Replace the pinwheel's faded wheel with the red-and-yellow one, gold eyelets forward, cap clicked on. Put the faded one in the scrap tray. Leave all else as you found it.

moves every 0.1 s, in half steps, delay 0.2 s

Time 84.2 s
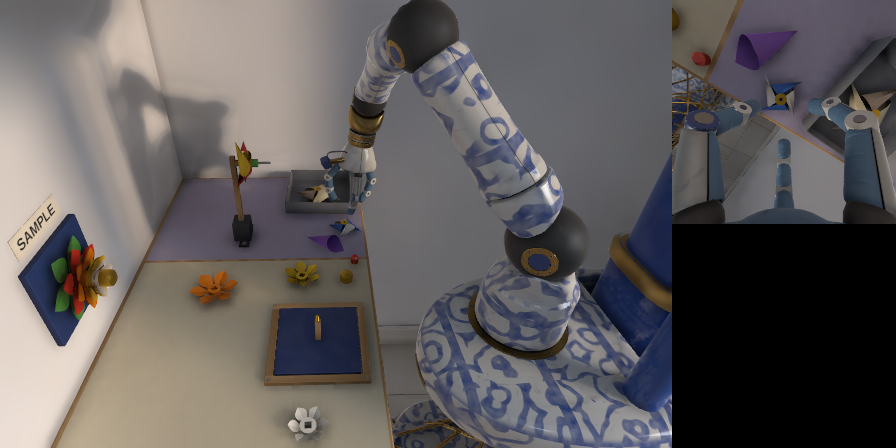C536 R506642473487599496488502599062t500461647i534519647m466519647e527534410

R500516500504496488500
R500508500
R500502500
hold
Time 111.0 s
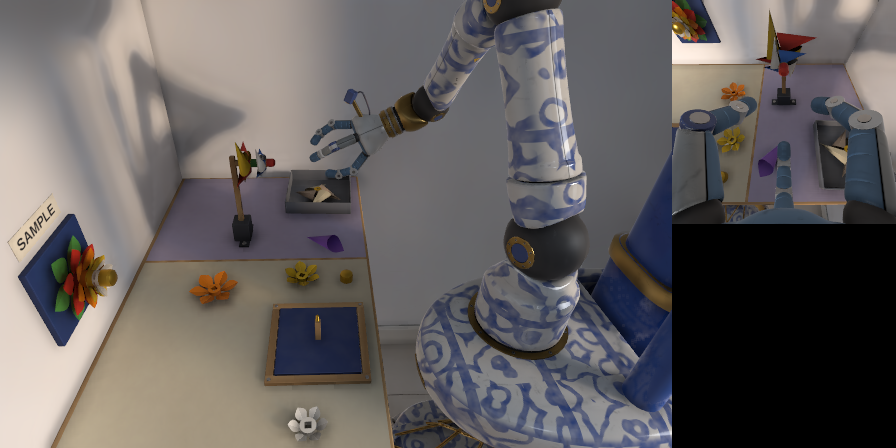C536 R490607464412547498522544587070t500457647i537521646m463521646e558520409

hold
hold
hold
hold
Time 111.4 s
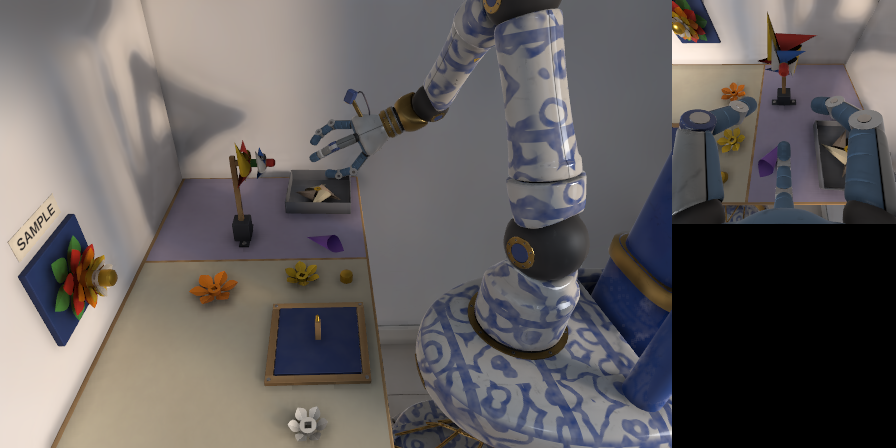C536 R490607464412547498522544587070t500457647i537521646m463521646e558520409

hold
hold
hold
hold
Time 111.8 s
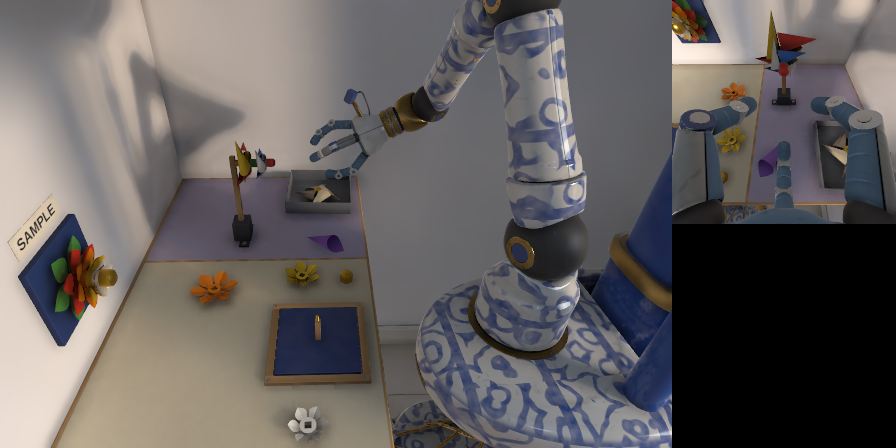C536 R490607464412547498522544587070t500457647i537521646m463521646e558520409

hold
hold
hold
hold
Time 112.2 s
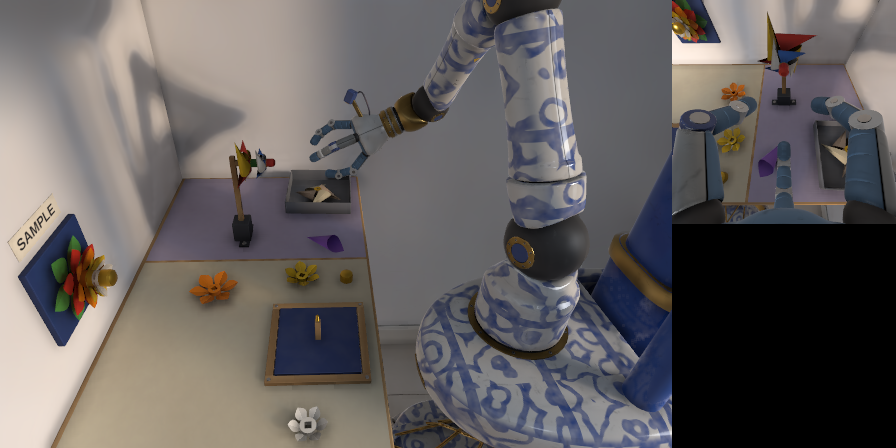C536 R490607464412547498522544587070t500457647i537521646m463521646e558520409

hold
hold
hold
hold
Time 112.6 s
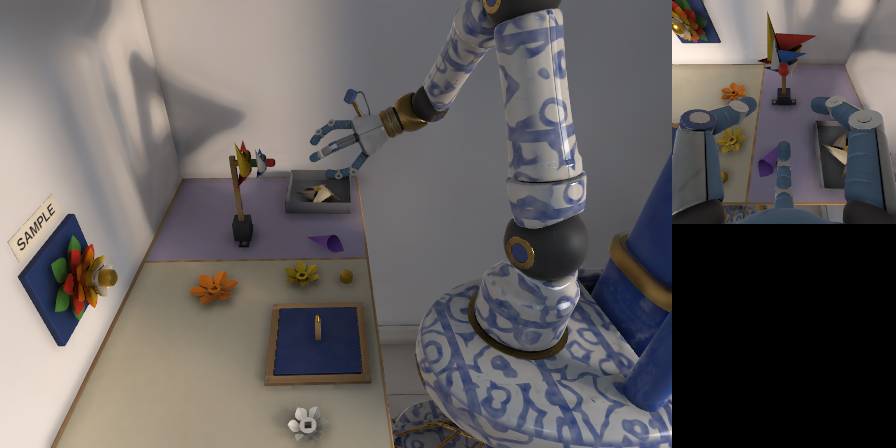C536 R490607464412547498522544587070t500457647i537521646m463521646e558520409

done
